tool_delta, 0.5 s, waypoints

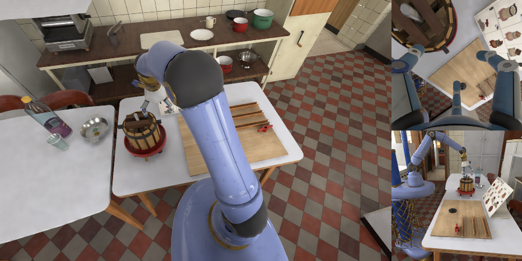R -165 553 532, -3 98 22, 81 -10 58, 101, tips 0 -73 146, 44 25 147, -44 26 147. Base. Head -13 54. Camera 833, 0 81 58, 100 0 0

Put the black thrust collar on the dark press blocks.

R399580562503492506472t500516501i486493499m514492499
